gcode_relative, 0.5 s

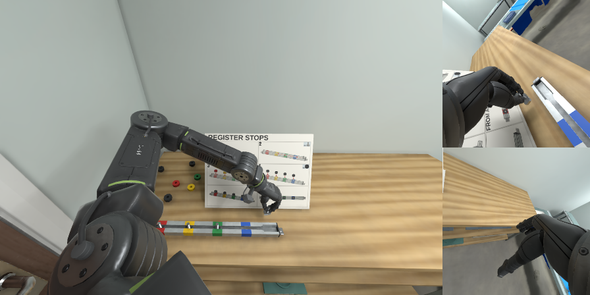R 436 -296 312, 0 0 -100, 100 0 0, 81, tips 13 -10 103, 18 89 104, 3 90 105, -11 90 102, -24 88 86. L 445 165 77, 0 0 -100, -67 74 0, 1, tips 13 -33 105, 20 -47 106, 5 -47 106, -9 -36 48, -18 -34 44. Base. Camera 115 63 547, 58 59 -57, 71 -70 0

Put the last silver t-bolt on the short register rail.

T2 G91 G1 X-0.2 Y0.1 Z-5.5 A0.2 B0.1 C-0.3 S0.0
T2 M100 (thumb) 1.0 1.3 0.4
T2 M100 (index) 0.9 -1.5 0.3
T2 M100 (middle) -0.2 -1.2 0.5
T2 M100 (ring) 0.1 0.1 1.2
